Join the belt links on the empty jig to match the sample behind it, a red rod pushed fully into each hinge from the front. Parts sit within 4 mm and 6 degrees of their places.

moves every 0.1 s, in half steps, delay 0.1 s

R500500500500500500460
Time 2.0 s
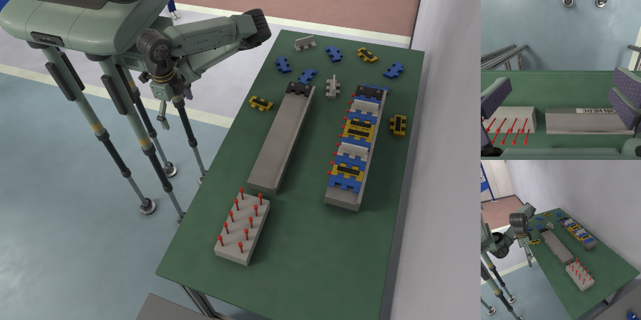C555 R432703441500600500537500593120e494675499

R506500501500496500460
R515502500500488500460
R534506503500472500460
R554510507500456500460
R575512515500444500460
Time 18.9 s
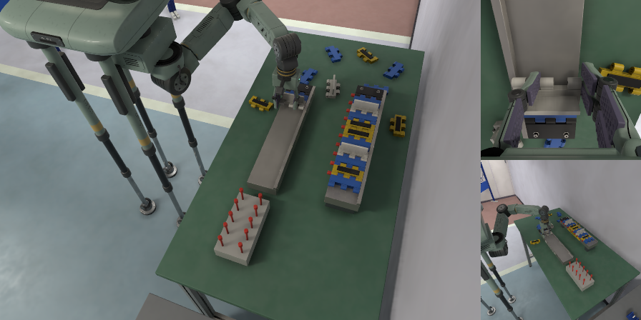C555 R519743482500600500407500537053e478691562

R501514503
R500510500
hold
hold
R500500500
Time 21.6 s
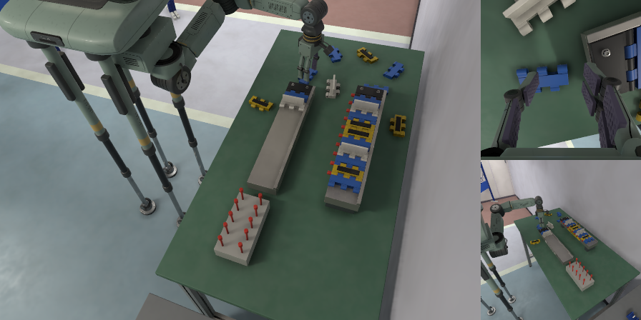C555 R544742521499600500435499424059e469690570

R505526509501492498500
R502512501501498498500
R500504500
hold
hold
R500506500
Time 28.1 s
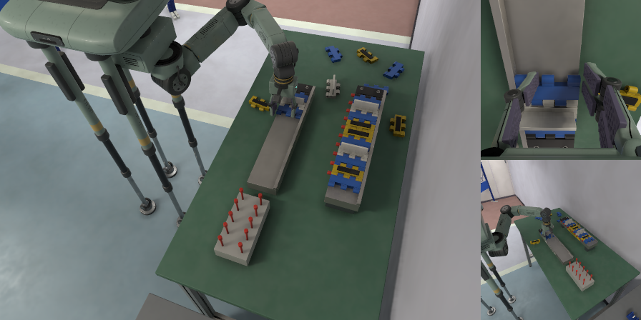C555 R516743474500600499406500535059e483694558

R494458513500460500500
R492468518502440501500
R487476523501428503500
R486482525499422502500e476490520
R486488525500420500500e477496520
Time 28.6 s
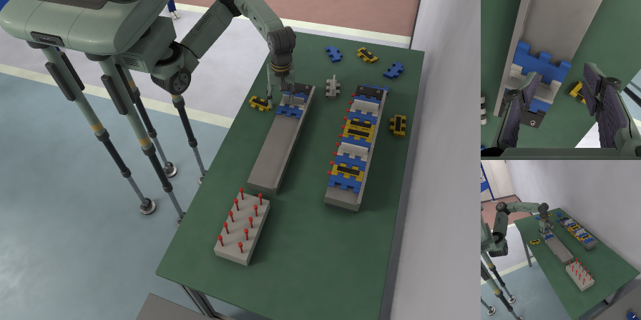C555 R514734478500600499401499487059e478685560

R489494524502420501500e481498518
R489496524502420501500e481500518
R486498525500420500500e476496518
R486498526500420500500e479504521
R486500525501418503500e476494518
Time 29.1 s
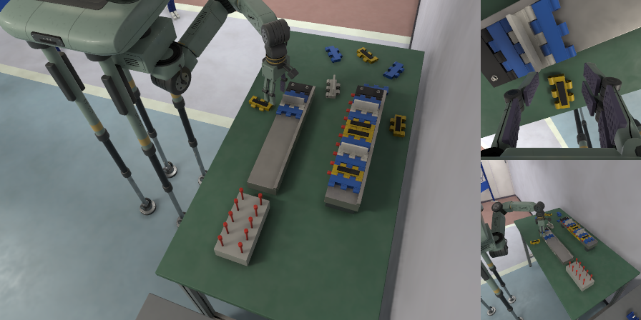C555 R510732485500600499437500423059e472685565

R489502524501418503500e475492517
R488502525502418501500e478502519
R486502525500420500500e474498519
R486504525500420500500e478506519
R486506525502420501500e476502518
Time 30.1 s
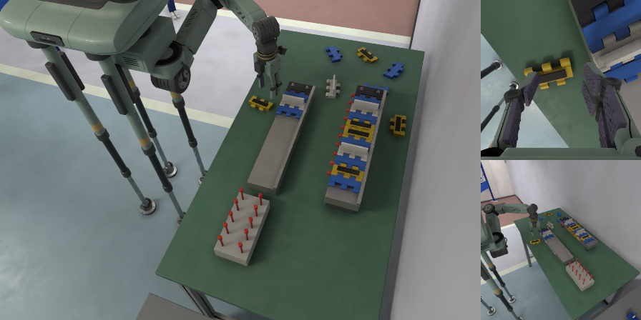C555 R504739498500600500571500429059e459687575

R496546509500470500500e502536514
R497526505500482500500e501520507
R499512502e499504502
hold
R500500500
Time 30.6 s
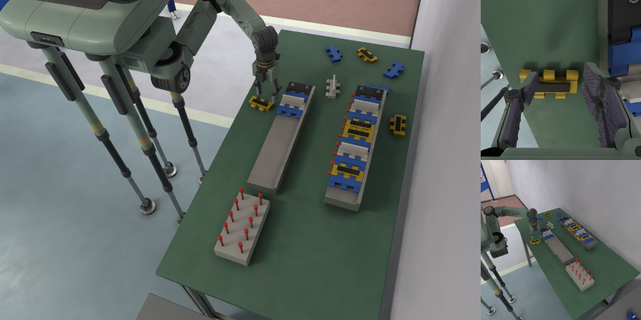C555 R503748500500600500584500446059e458693579

hold
hold
R500506500
R500514500
R500524500
R500532500
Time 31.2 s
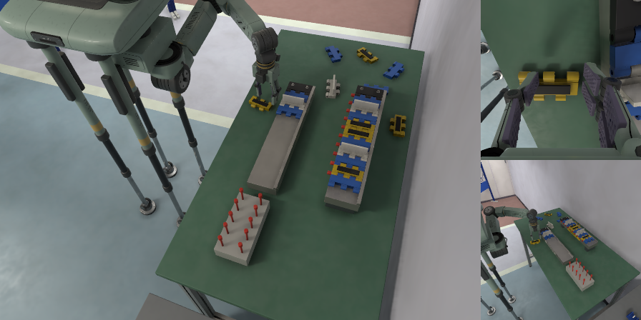C555 R503750500500600500584500446059e458693579

R500528500
R500518500
hold
hold
R500500500500500500485
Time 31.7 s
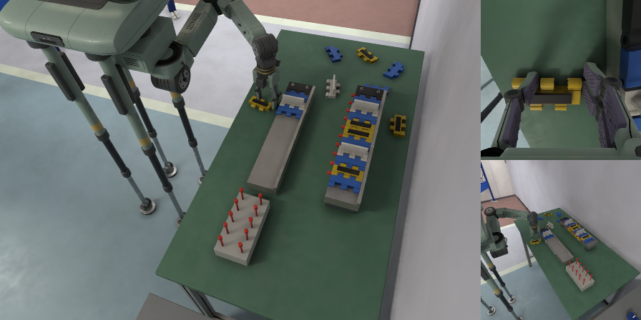C555 R503755500500600500584500446059e459695579

hold
hold
hold
hold
hold
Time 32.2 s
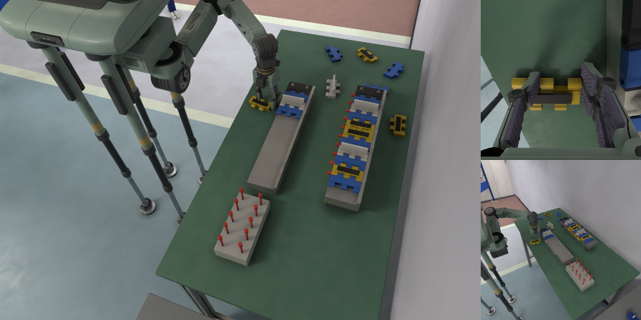C555 R503755500500600500584500446053e459695579

hold
hold
R501490498500504500500
R502478496500510500500
R502456490500522500500
R503436484500532500500
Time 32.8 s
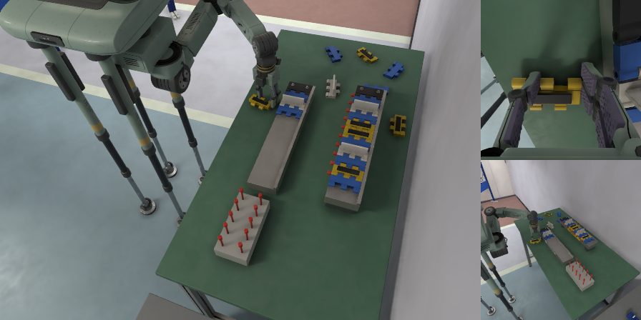C555 R503752499500600500581500441053e459694579

R506424478500544500500
R506422477502556501500
R506440472501566503500e544504472
R507460466499574502500
R510482465500578500500
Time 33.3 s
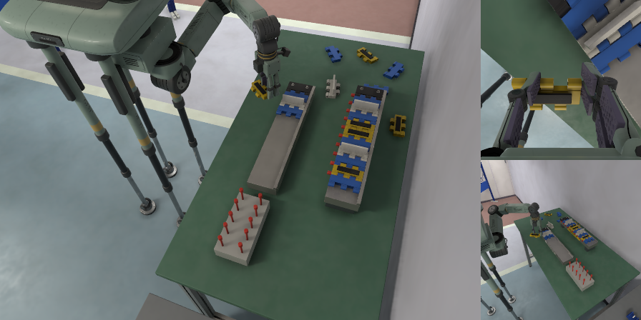C555 R504733493500600500542500409053e465691573

R508492464500582500500e530492472
R509494462500582500500e528492473
R508494464498580499500e533506471
R511498463498582499500e528498473
R510498465501580498500e529498471
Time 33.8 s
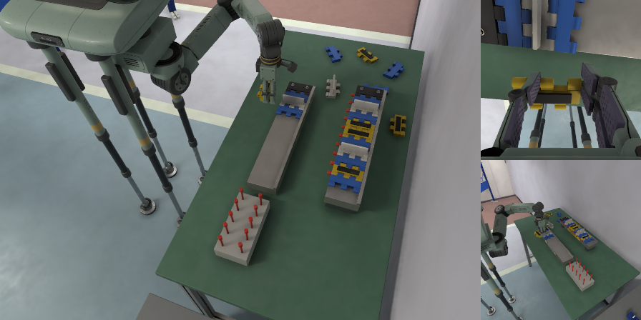C555 R507731483500600500467500406053e476693566

R508498464501582498500e529500471
R509500462500582500500e524496472
R509504462500582500500e527504471
R508506464498582499500e529514471
R510516465498584499500e521502474
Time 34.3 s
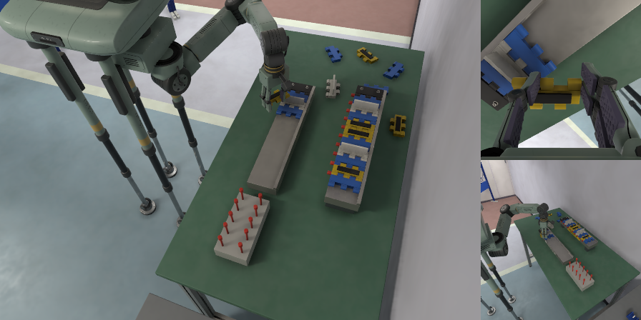C555 R509731472500600500410500456053e483692557

R510526465500580500500e523508473
R507532466500578500500e529524471
R506536468500574500500e519510478
R506528477498554499500e509498486
R504514486498534499500
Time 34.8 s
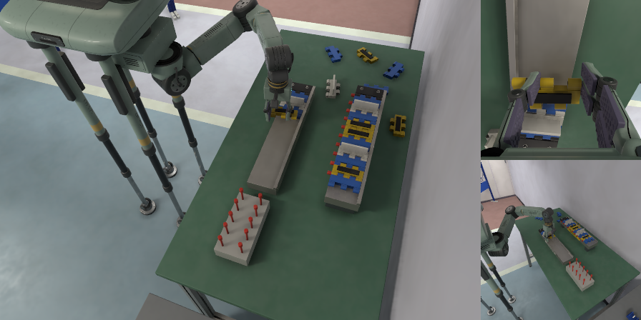C555 R511739463500600501403499526053e490695550

R502508492
R501504498500504500500
R500500500
hold
hold
R500502504503500499500
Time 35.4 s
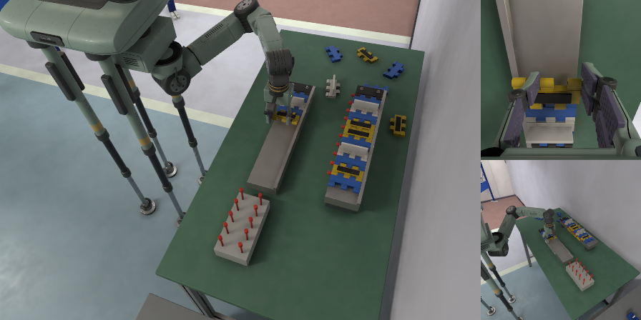C555 R511741462500600500407500536053e491696549

R503506508
R504514511503500499500
R504518511
R503518508
R502518505
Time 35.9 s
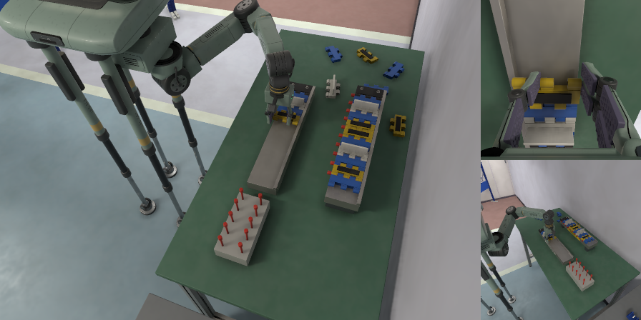C555 R512744464500600502407500536053e490697550

R501514503
R499510502
R500504500
hold
hold
R500502500500500500510
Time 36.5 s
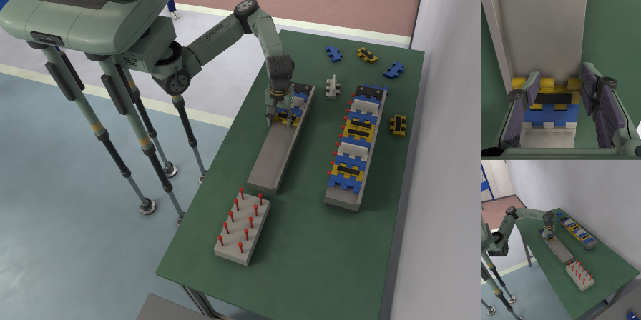C555 R512746465501600502407500536053e490698551

R500502500500500500507
hold
hold
hold
hold
R500492500
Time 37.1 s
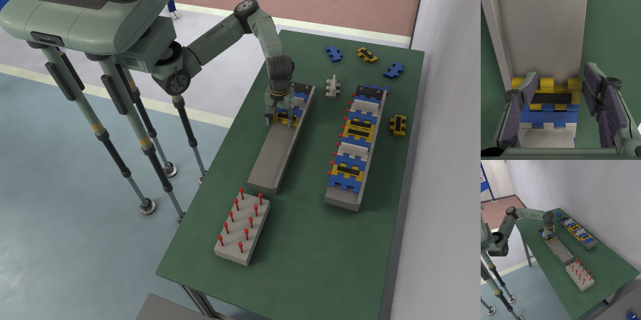C555 R512747465501600502407500536060e490699551

R500484500
R500470500
R500458500
R500452500
R500452500
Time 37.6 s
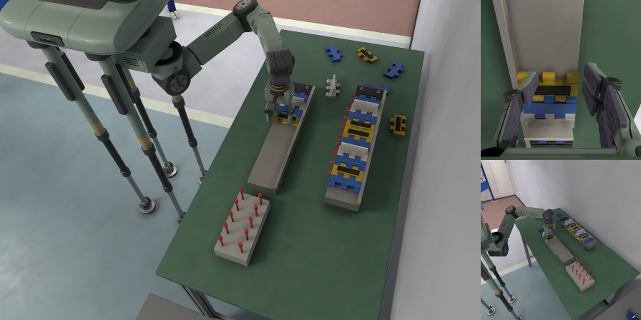C555 R512740465501600502407500536060e490696550

R500466500
R500480500
hold
hold
R500500500
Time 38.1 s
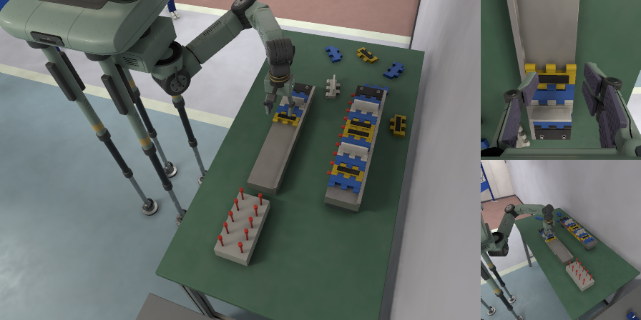C555 R512732465501600502407500536060e489692549

hold
B501500501
B507503509
B517509524
B530515540
B539520553
B546524562
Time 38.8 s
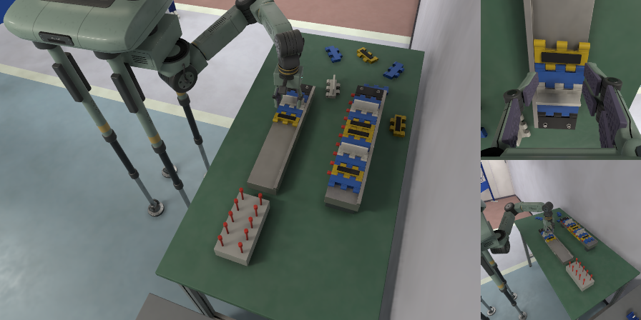C555 R523732475501600502405500530060e495692558

B547525564
B545524562
B540521556
B531516543
B520510528
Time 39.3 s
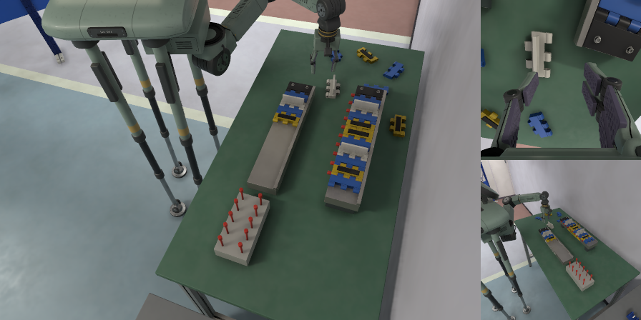C555 R558733518500600502400500507060e511692592

B508504512
hold
hold
hold
hold
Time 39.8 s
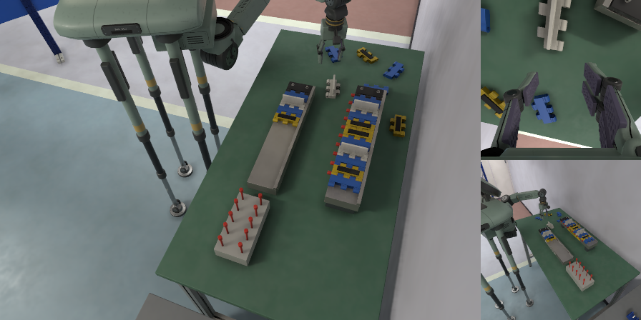C555 R563732528500600502400500502060e513692599

hold
hold
R507500503500492500500
R517502510500480500500
R534504518500460500500
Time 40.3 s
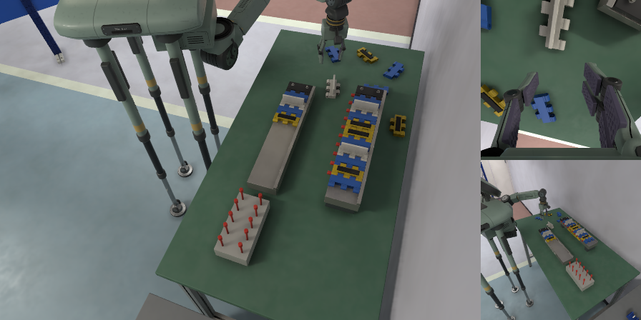C555 R564732529500600502400500498060e513692599

R550504525498442499500
R560506532499430497500
R565508537501424498500
R565508535501422498500
R565510535499420497500
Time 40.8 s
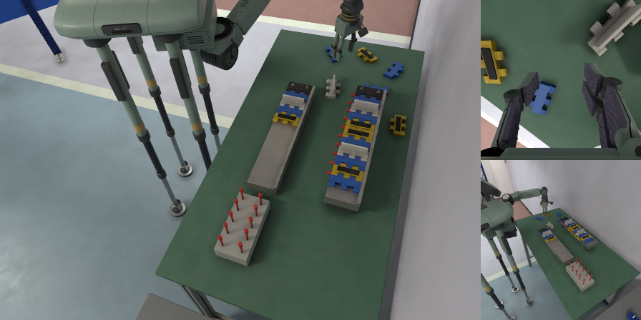C555 R579734537499600501419500441060e514689597

R565512535499422497500
R567514536501422498500
R569518536501420498500
R567520536499422497500
R567524536499420497500
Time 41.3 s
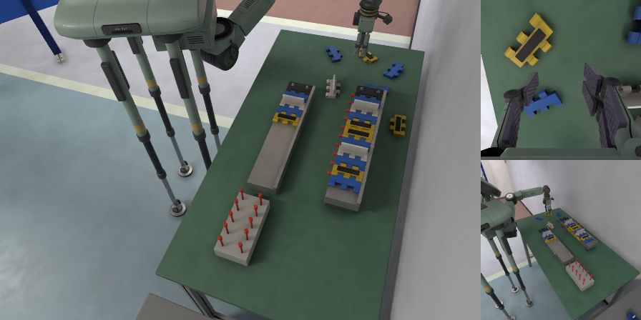C555 R598738546499600500481500402060e519687591

R564528534501424498500
R559536530501432498500
R548538524501444498500
R532530517501462498500
R518520508501478498500
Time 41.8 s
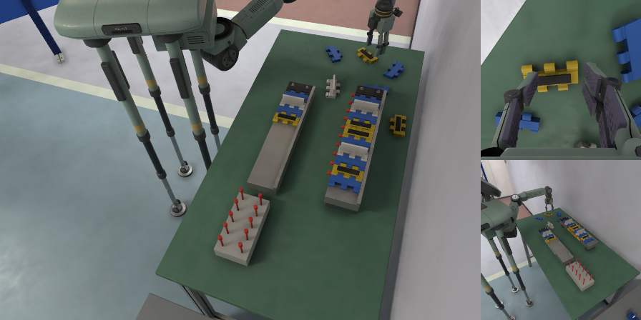C555 R613746554499600500542500409060e527691584

R509510504501490498500
hold
R500500500500500500500
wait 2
R499506497
R499512497
